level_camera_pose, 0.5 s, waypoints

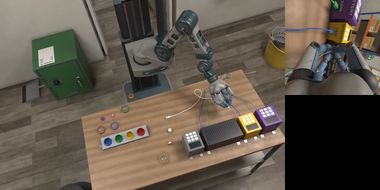R 346 1290 706, 45 59 -67, -35 -57 -74, 9, tips 0 -17 157, 11 0 153, 0 12 153, -18 0 156. Base. Camera 2186, -10 84 53, 99 12 0
R587822427545559433465443426009t500500500i500500500m500500500r500500500 B500500500

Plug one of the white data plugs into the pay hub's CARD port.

R581834421526559423447443438000t500506497i498500499m500498499r510501495 B500500499
